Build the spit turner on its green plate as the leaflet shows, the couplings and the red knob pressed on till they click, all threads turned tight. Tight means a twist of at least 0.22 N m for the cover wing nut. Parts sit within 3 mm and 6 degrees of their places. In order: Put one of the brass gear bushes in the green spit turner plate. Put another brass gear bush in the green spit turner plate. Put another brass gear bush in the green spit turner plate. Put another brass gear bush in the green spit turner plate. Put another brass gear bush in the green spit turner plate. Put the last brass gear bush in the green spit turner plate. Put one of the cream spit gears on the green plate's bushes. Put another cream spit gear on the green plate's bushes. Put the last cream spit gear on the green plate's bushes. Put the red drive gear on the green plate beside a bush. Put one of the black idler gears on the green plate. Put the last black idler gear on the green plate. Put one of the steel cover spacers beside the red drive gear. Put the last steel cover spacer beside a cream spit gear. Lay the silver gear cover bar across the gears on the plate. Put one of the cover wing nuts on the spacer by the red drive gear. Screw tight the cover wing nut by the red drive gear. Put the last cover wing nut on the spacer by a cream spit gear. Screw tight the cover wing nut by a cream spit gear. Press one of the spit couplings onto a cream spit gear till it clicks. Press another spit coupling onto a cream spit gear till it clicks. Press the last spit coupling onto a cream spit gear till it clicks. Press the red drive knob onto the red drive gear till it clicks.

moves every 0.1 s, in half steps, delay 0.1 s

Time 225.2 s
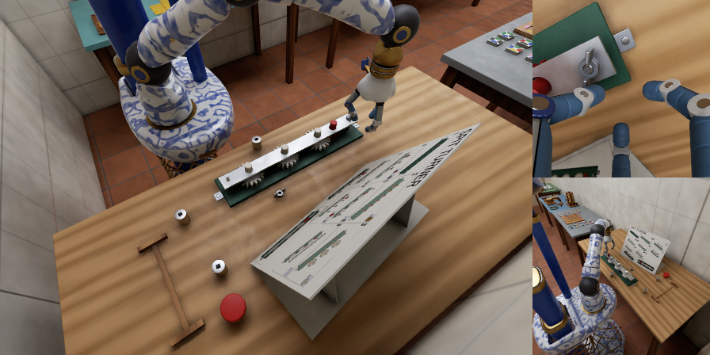C555 R567630382500600500592500461044t500474645i528516647m472516646e490546394

R477500519t500494501
R485500526t500493502
R494500531t500493502
R505500531t500493502
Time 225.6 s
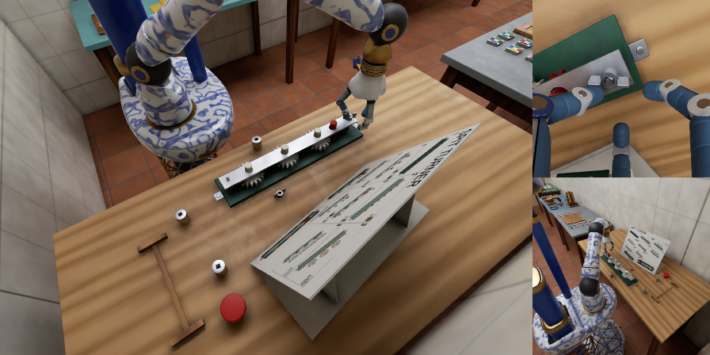C555 R563630386500600500592500461046t500471645i528516647m472516646e486542395

R515500527
R521500519
R528500512
R530500501t500502500
